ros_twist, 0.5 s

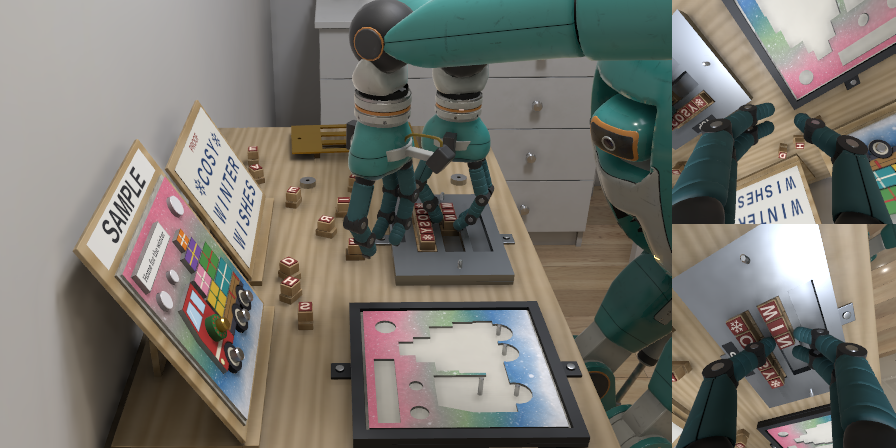R 421 59 888, 1 1 -100, -85 53 -1, 18, tips 0 -18 146, 12 18 147, -12 17 146. L 561 208 954, 1 -1 -100, 73 68 0, 21, tips 0 20 146, 12 -18 147, -12 -18 146. Base. Camera 759 965 1408, -17 -86 -49, -98 20 -1

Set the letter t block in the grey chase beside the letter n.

right_twist: {linear: {x: 0.003, y: -0.014, z: 0.072}, angular: {x: 0.00, y: 0.00, z: -0.14}}
right_gripper: {position: 0.020}
right_thumb: {thumb_x: 0.000, thumb_y: 0.000, thumb_z: 0.000}
right_index: {index_x: 0.000, index_y: -0.002, index_z: 0.000}
right_middle: {middle_x: 0.000, middle_y: 0.000, middle_z: 0.000}
left_twist: {linear: {x: 0.000, y: 0.000, z: 0.000}, angular: {x: 0.00, y: 0.00, z: 0.00}}
left_gripper: {position: 0.021}
left_thumb: {thumb_x: 0.000, thumb_y: 0.000, thumb_z: 0.000}
left_index: {index_x: 0.000, index_y: 0.000, index_z: 0.000}
left_middle: {middle_x: 0.000, middle_y: 0.000, middle_z: 0.000}
cmd_vel: {linear: {x: 0.000, y: 0.000}, angular: {z: 0.000}}
